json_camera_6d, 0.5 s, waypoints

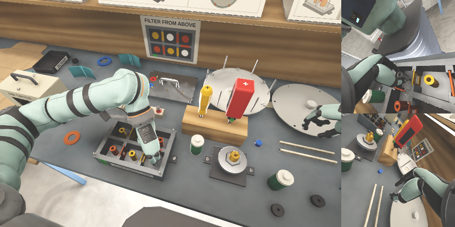R 374 45 439, 4 59 80, -72 -54 43, 12, tips 12 22 105, 13 57 106, 6 36 62. L -51 121 464, 4 61 79, -48 -68 56, 4, tips 13 -28 105, 13 -53 105, 6 -38 53. Base. Head 17 46. Camera 1349, -4 -59 -80
{"right": {"position": [0.374, 0.045, 0.439], "rotation": [-0.691, 0.599, -0.405, -0.722, -0.539, 0.434], "gripper": 0.012, "thumb": [0.012, 0.022, 0.105], "index": [0.013, 0.057, 0.106], "middle": [0.006, 0.036, 0.062]}, "left": {"position": [-0.051, 0.121, 0.464], "rotation": [-0.876, 0.402, -0.266, -0.480, -0.679, 0.555], "gripper": 0.004, "thumb": [0.013, -0.028, 0.105], "index": [0.013, -0.053, 0.105], "middle": [0.006, -0.038, 0.053]}, "base": [0.000, 0.000, 0.000], "head": [0.291, 0.801]}

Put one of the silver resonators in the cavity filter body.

{"right": {"position": [0.374, 0.045, 0.439], "rotation": [-0.692, 0.599, -0.404, -0.721, -0.540, 0.434], "gripper": 0.012, "thumb": [0.012, 0.022, 0.105], "index": [0.013, 0.057, 0.105], "middle": [0.006, 0.036, 0.062]}, "left": {"position": [-0.050, 0.128, 0.474], "rotation": [-0.876, 0.402, -0.266, -0.480, -0.680, 0.554], "gripper": 0.001, "thumb": [0.014, -0.039, 0.101], "index": [0.015, -0.042, 0.102], "middle": [0.006, -0.037, 0.053]}, "base": [0.000, 0.000, 0.000], "head": [0.293, 0.801]}
